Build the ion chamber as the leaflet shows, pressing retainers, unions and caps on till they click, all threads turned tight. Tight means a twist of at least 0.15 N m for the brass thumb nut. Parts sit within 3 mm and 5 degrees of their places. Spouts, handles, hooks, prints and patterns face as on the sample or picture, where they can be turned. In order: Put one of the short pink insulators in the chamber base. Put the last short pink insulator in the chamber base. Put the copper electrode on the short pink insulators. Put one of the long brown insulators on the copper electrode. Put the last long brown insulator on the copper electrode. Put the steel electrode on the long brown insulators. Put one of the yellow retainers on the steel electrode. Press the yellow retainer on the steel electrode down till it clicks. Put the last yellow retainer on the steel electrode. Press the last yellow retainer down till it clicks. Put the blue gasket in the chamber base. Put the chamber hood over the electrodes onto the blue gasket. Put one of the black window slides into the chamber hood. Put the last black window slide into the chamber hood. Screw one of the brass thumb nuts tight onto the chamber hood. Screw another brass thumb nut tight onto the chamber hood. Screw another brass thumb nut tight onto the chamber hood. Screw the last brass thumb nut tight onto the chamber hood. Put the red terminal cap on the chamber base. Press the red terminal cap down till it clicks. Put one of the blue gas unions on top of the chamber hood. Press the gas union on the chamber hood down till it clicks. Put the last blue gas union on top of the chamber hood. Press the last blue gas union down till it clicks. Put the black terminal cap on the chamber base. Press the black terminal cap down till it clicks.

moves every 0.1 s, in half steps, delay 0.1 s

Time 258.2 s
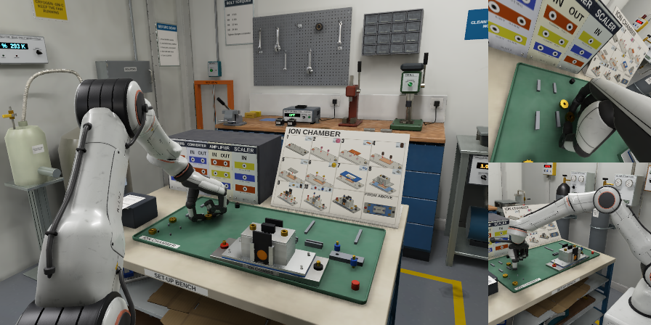C515 R463619510500600501587499549011t524544654i525590656m509562606r486557594l470555585e440514394

Rt500502500i500496500
Ri500495500
Rt500502500i500500501
Rt500500499i500499499m500500499
Rt501502499i501497498m500500497r500501497l501500497
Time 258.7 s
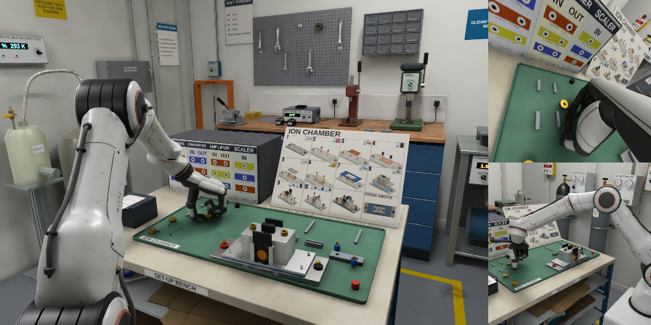C515 R463619510500600501587499549007t524546655i525587657m509562605r486557594l470555585e440514394

Rt501504498i501494497m500499495r500500496l501501496
Rt501505498m500500495r500500496
Rt500506498i501494498m500500495r500500496l501501496
Rt500506498m500500495r500500496
Rm500500496r500501496l501501497
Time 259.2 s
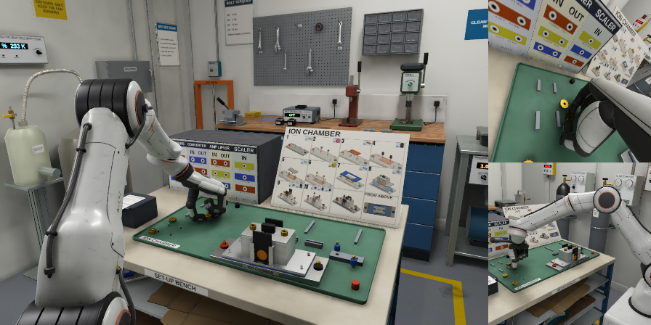C515 R463619510500600501587499549006t525546654i525585656m509562598r486557588l470557579e441514394

Rt501506498i501494498m500500496r500501496l500501497
Rm500500496r500501496l500501497
Rm500500496r499501496l500501497
hold
R501496497m500501497r499501497l500501498
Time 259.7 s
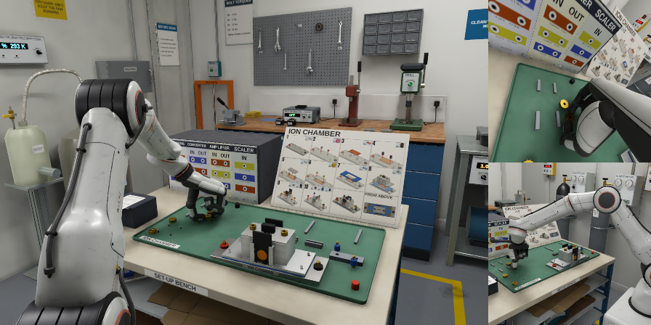C515 R463619510500600501587499549006t525546654i526585656m509562592r486558582l470558574e441514394

R501484497
R503468497m500502498r500502498
R507448491500498500500
R512436482
R528428463500494500500
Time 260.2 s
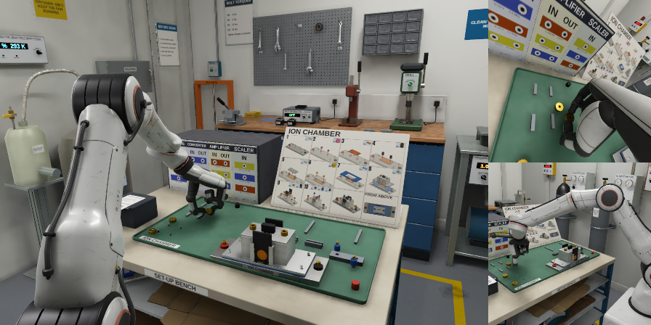C515 R464611509500600501587499550007t525546654i526585656m509564589r486560580l469559573e441512392

R542430444500490500500
R555442430500488500500
R559460424498486501500
R562474420498486501500
R563478418500486500500
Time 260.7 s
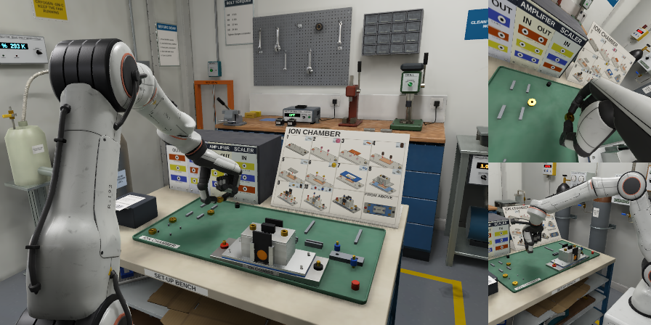C515 R477597493501600501581499559007t525546654i526585656m509564589r486560580l469559573e445500374

R563482418500486500500
R563484418500486500500
R565484417498486501500
R563484418498486501500
R563484418499488498500
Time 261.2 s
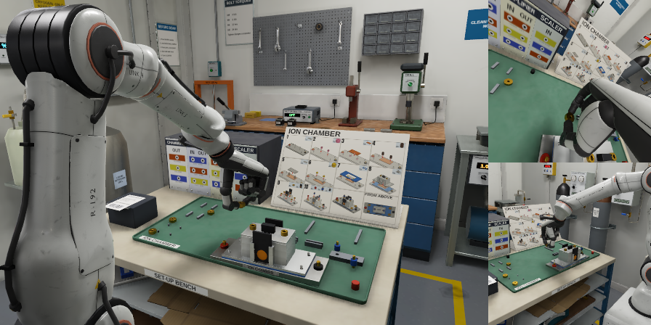C515 R495593471500600501572499570007t525546654i526585656m509564589r486560580l469559573e447493352

R561484418499488498500
R559484422497488499500
R553486430498488501500
R549488436500488500500
R548490439499488498500
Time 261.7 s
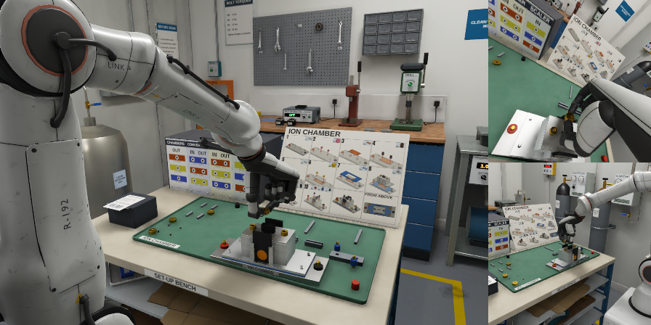C515 R510589450500600501563499578007t525546654i526585656m509564589r486560580l469559573e444491338

R548494439497490499500
R545500440497490499500
R545508440497490499500
R544518443500490500500
R541542446500490500500
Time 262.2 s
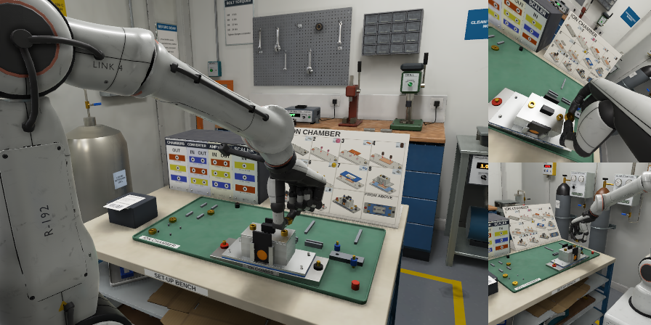C515 R523590434501600501555499584007t525546654i526585656m509564589r486560580l469559573e441491334

R534562456497492499500
R523570471
R510562487499498498500
R500548496
R499532498
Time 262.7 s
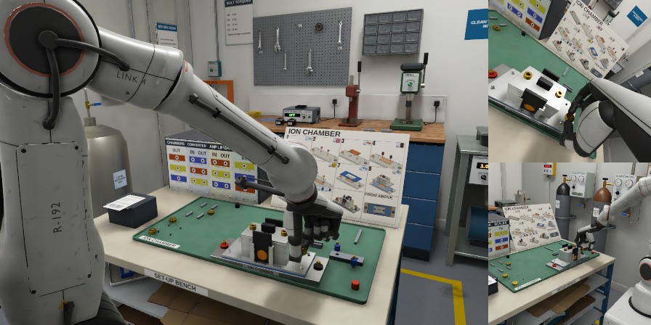C515 R529605426500600501550499586007t525546654i526585656m509564589r486560580l469559573e446491338

R499518498
R500506500
hold
hold
hold
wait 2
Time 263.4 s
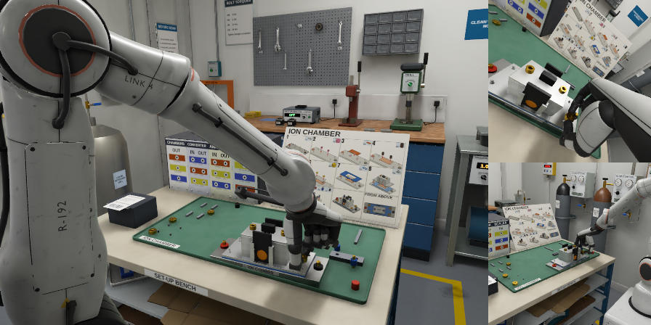C515 R529609426501600501550499586007t525546654i526585656m509564589r486560580l469559573e448491340

R498500501
hold
R498500501
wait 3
R499502498
R498504496501500502500
R498506496
